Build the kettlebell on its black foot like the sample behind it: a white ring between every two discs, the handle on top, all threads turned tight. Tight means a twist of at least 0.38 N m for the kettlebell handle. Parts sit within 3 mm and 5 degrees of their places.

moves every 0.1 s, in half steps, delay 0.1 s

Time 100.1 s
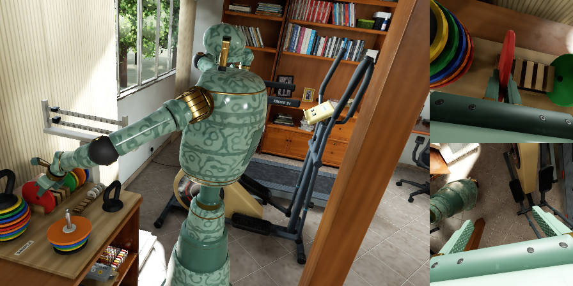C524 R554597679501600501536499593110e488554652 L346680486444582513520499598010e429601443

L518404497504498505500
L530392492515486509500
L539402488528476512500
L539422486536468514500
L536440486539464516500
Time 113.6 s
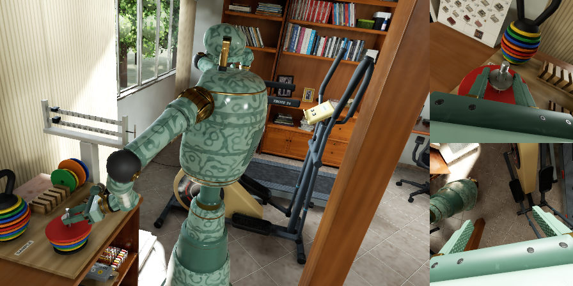C524 R554597679501600501536499593110e488554652 L389678448408535480479500598042e451600419

L502518501499500497510
L500504500500502500509
L500500500
L501500498500500500500
hold
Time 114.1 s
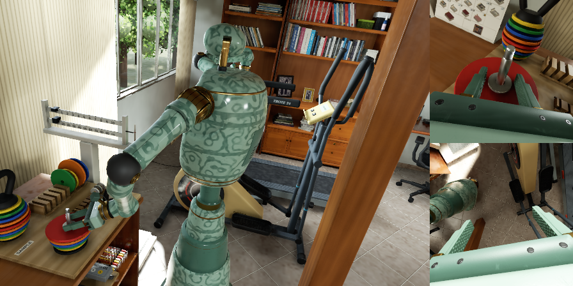C524 R554597679501600501536499593110e488554652 L389682448408535481480500598051e451602420

hold
hold
hold
L501498503
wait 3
L511488502
L521476508499496497500
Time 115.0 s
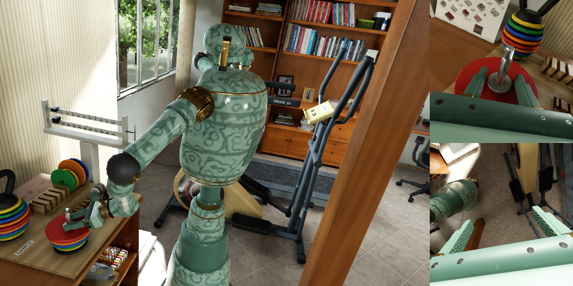C524 R554597680501600501536499593110e488554652 L390682448408535481480500598051e451602420

L533458522500486488500
L540444542502478480500
L534438564505478475500
L524438586505482475500
L507446602507492476500
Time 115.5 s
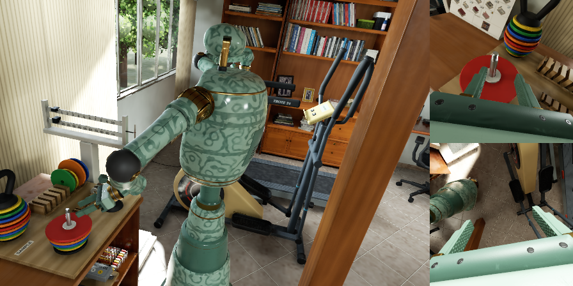C524 R554597679501600501536499593110e488554652 L398670457417548470467502594051e451598418

L490458611506502478500e461528547
L474472615507510481500e453528556
L463484618506518482500
L455494615506524482500
L447500613506528482500
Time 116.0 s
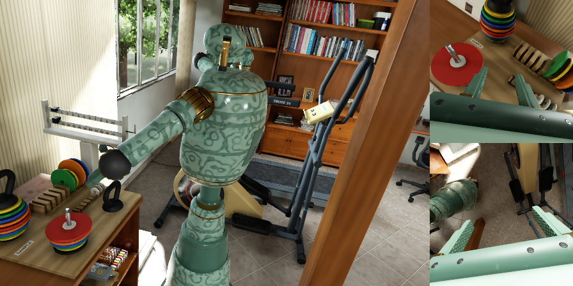C524 R554597679501600501536499593110e488555652 L395660487428565477472503596051e441605430

L442508610505532484500
L437514607505534484465
L434520603506538482500
L432526599505542484500
L433530590503534488500
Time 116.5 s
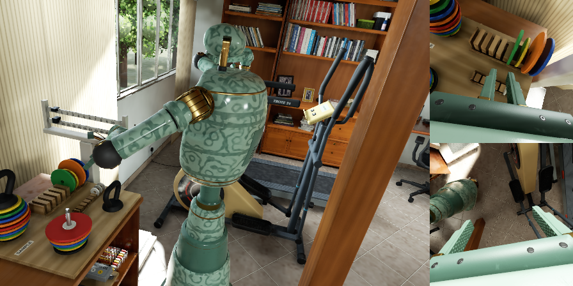C524 R554597680501600501536499593110e488554652 L379662518436577500502502600016e429606448

L437530579502522492500
L451524555502512497500
L468518530
L485510510
hold
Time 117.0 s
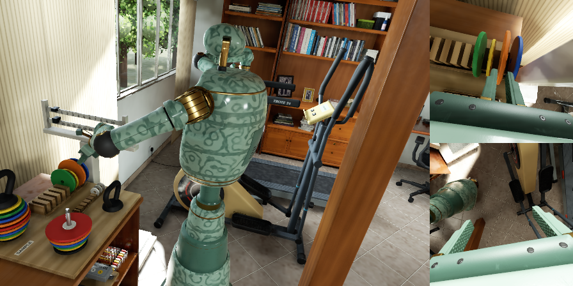C524 R554597680501600500536499593110e488554652 L364669537443581512521500598016e424606465

hold
hold
L500500500
hold
L498502499
L494508499
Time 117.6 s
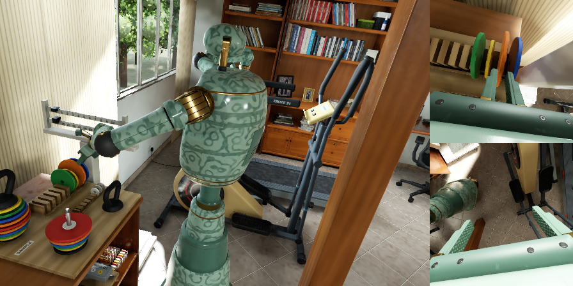C524 R554597680501600501536499593110e488554652 L363670537442581513521500598016e424607466

L490514501500498500500
L486520504
L480528502
L475538504
L475538504
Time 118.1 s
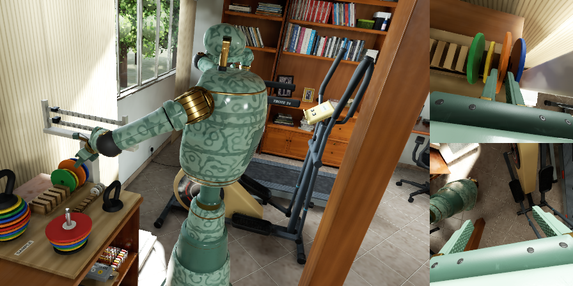C524 R554597680501600501536499593110e488554652 L358677538442581512520500598016e424609471

L479528504
L487518502
L495508501
L499504502
hold
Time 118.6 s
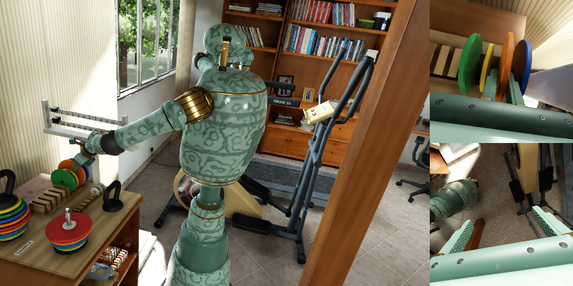C524 R554597680501600501536499593110e488554652 L355682539442581512520500598016e424610476

hold
L501498498500500500484
hold
hold
hold
hold
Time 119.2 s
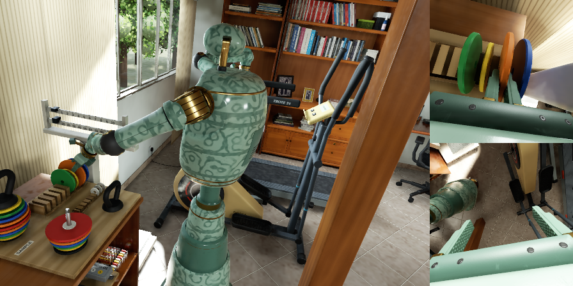C524 R554597680501600500536499593110e488554652 L355682539443581512520499598010e425610476

hold
L498482499
L501464498
L506434497501500503500
L517410494
L528390488506494506500
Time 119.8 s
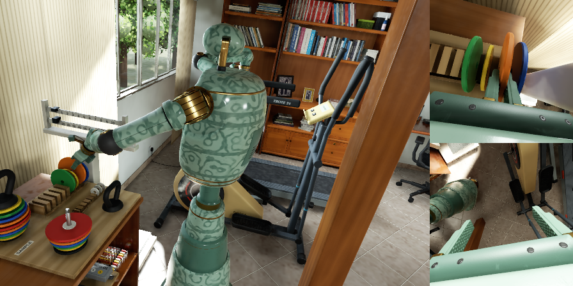C524 R554597680501600500536499593110e488554652 L356676538444582513520498598010e423608473

L536386482514486508500e495464434
L541398478528476512500
L542418469537468515500
L540440463542464516500
L539450458544464517500
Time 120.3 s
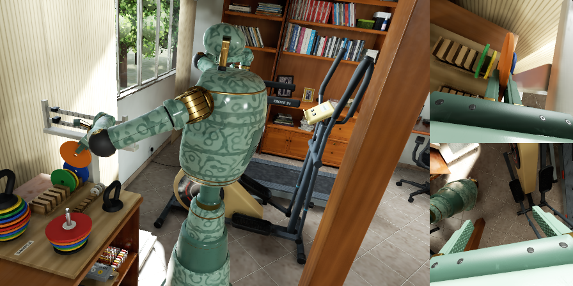C524 R554597680501600500536499593110e488554652 L366651532437575516504482598010e424602455

L538466451544466517500
L537478445544466517500
L537488438544466519500
L537496429543468521500
L540506421543470521500
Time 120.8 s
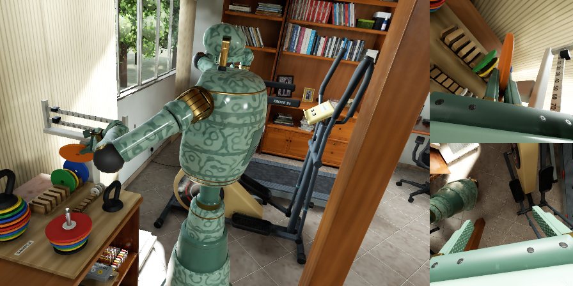C524 R554597680501600500536499593110e488554652 L375645518421558520478443579010e436605436

L539512414542470523500
L538516404543472525500
L538518397542472527500
L537522390539474528500
L535524386537476529500
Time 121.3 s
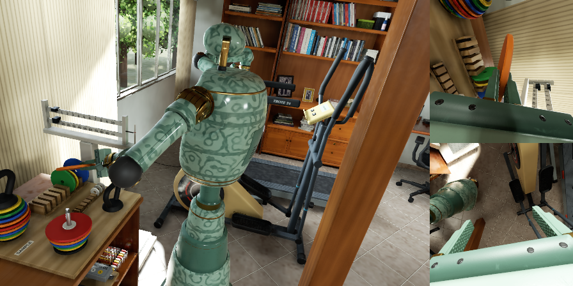C524 R554597679501600500536499593110e488554652 L385650493407533514476412541010e453604420

L534522383534478529500e538490476
L534522383532478528500e532498484
L532522387529478526500e532506489
L532520396523480523500e529510494
L524514424513488517500
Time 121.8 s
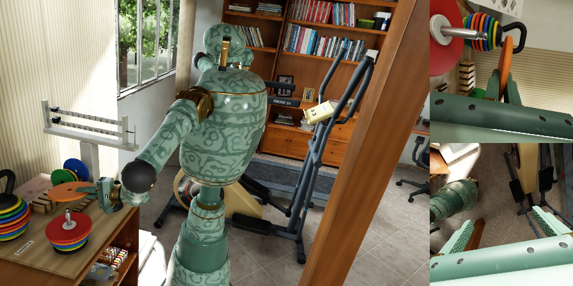C524 R554597679501600501536499593110e488554652 L395659460400507499493401507010e464602413

L514508453506496510500
L506500478501498505500
hold
L500492500
hold
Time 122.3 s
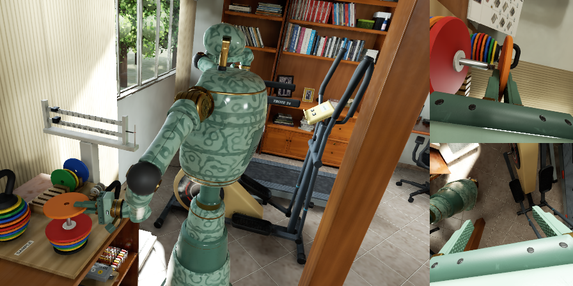C524 R554597679501600501536499593110e488554652 L398662448400502493498400500010e467602412

L500492500500500507500
hold
L503494499
L506498494499500506500
L507502492
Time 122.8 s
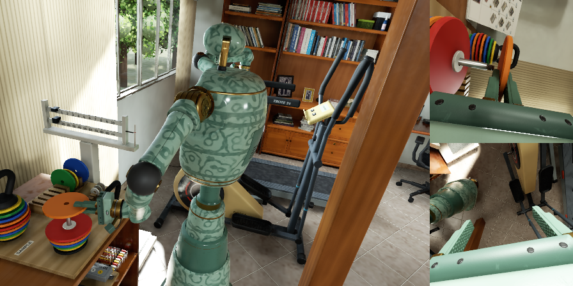C524 R554597679501600501536499593110e488554652 L398662448400501493499400500010e467602412

L505510496
L500516500
L499520502
L502528501
L504538500
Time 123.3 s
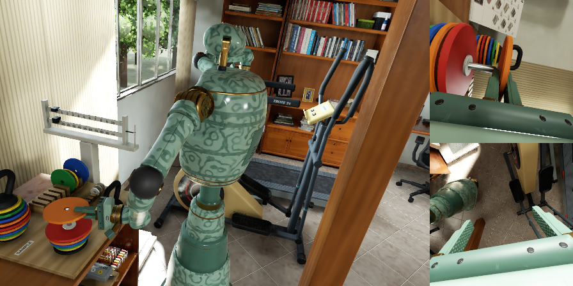C524 R554597679501600501536499593110e488554652 L399669447400500494500400501010e469608414

L503540499
L497532501
L499520502
L502508501
L502502501500500500510
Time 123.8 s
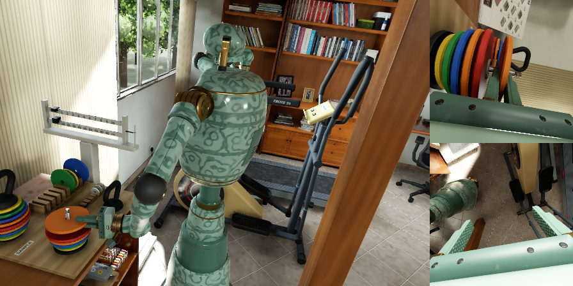C524 R554597679501600501536499593110e488554652 L399678447400500493500400500010e471615418

hold
hold
hold
hold
L502496501501500503500
hold
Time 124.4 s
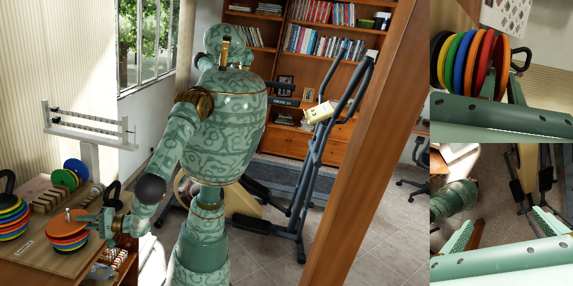C524 R554597679501600501536499593110e488554652 L399678447400501493499400500021e471614418

hold
L518496501
L537496504
L554496504
L561494506500500500500
L564476514502502492500
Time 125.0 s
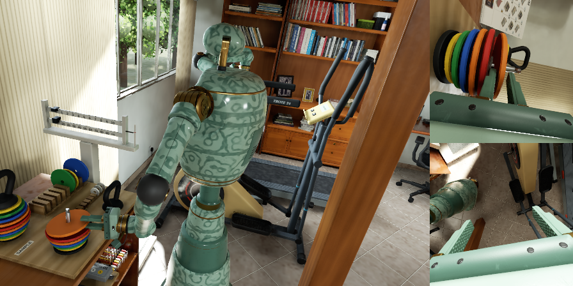C524 R554597679501600501536499593110e488554652 L405678447400500493500400500021e473614417

L556454526504502481500e494446466
L531450546505504464500
L502452564507508449500
L478460580509510442500
L462468591510512441500
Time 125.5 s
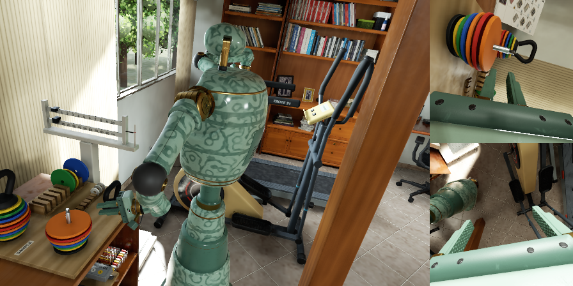C524 R554597679501600501536499593110e488554652 L415667457404526497474404496020e470599410

L450478600510514441500
L440490606511516442500
L434506607513516443500
L430520607513518443536
L431534605513522443500
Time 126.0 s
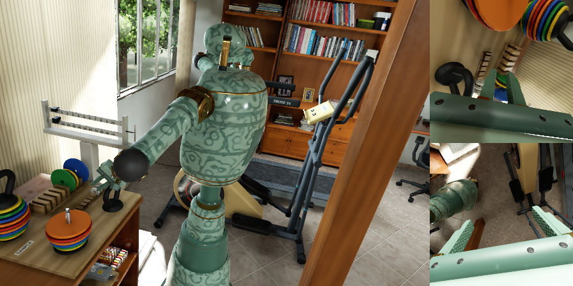C524 R554597680501600501536499593110e488554652 L401663484432572513427432496020e457595413

L435548601512524444500
L446564596512524444500
L456576586509524445500
L472584572508522451500
L483586560507520457500
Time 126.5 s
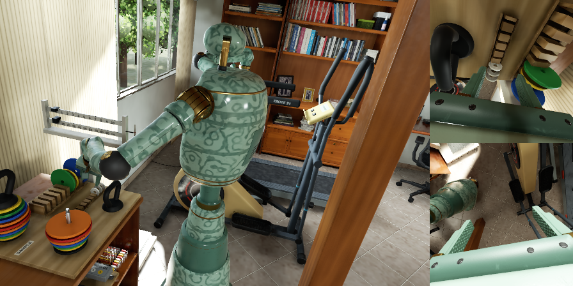C524 R554597679501600501536499593110e488554652 L385678512483593531403478511056e438610438

L496574542503514472500
L504554525500506488500
L504532509
hold
hold
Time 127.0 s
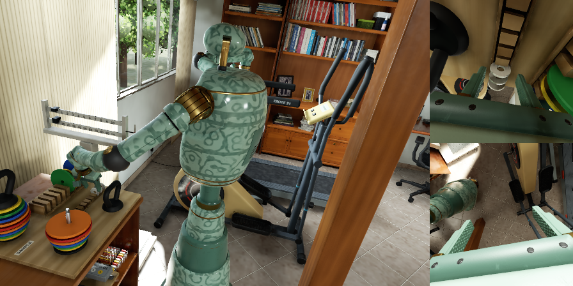C524 R554597680501600500536499593110e488554652 L383694523507593535402499521056e432617461

L501502498
hold
L501500498
hold
L499500497501500498500
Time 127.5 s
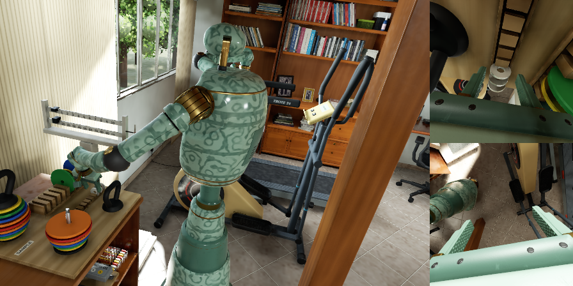C524 R554597680501600500536499593110e488554652 L383695522507593535402499521056e432617461

hold
L500500500500500500500
hold
hold
L502508504
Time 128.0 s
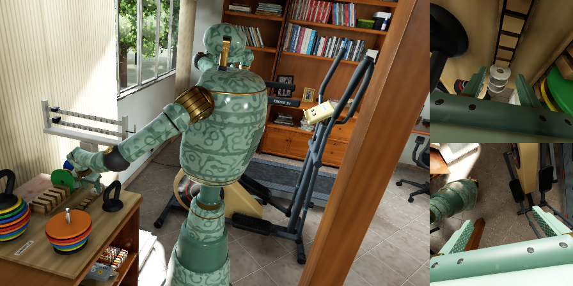C524 R554597680501600501536499593110e488554652 L383695522507593535402500521056e432617461

L503520506
L504528509
L503528511
L502520508
L501510503
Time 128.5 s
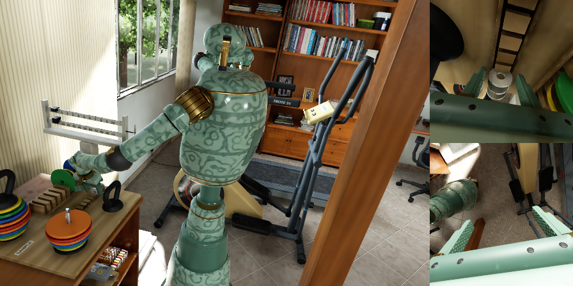C524 R554597680501600501536499593110e488554652 L384701524507593535402500521056e433620466

hold
hold
L500500500500500500460
L500500500500500500460
L500498500500500500460
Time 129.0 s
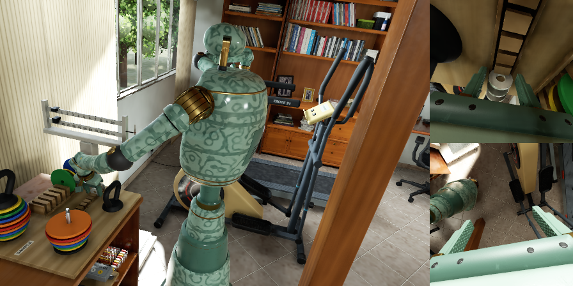C524 R554597680501600501536499593110e488554652 L384702525507593535402500521043e433620467

L501498498500500500490
L501498498500500500490
L500500500500500500490
L500500500
hold
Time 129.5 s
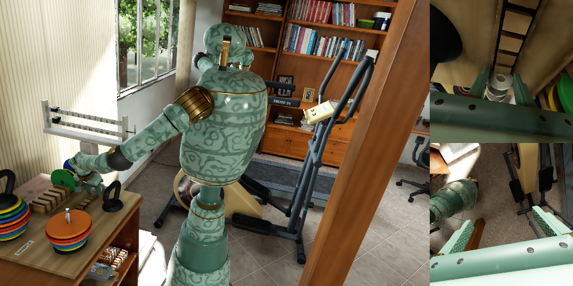C524 R554597680501600501536499593110e488554652 L384702525507593535402500521043e433620467

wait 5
L502498501
hold
hold
L500500500
hold
L500496500
L500484500
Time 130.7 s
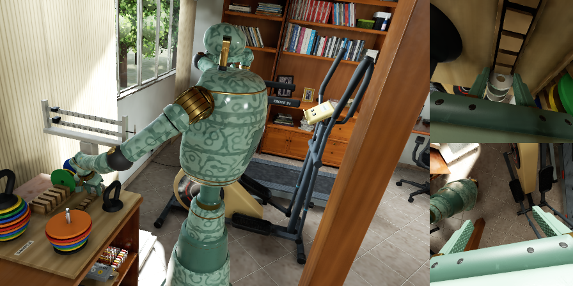C524 R554597680501600501536499593110e488554652 L384702525507593535402500521043e433620467

L501466498499500502500
L501442491493508508500
L501424479485516514500
L502422469477524523500
L501424459471530529500
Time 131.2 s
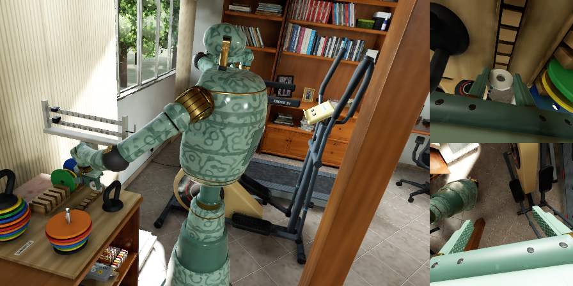C524 R554597680501600500536499593110e488554652 L384690523503596529404495527043e432616458

L503428448467532532500
L502430441466532533500
L502434434467532536500
L505438429467532536500
L506444422467530536500
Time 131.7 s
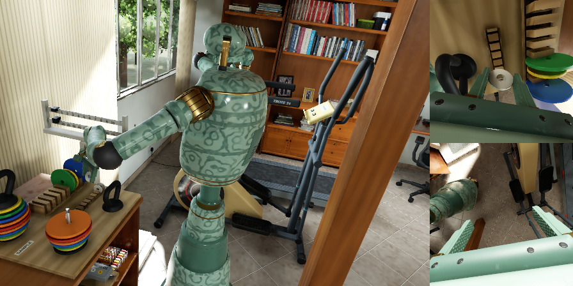C524 R554597680501600500536499593110e488554652 L384671508476597504421478557043e432605443

L506450415466528538500
L506458411464528537500
L507466406464526537500
L508478405465524540500
L508488405465524540500
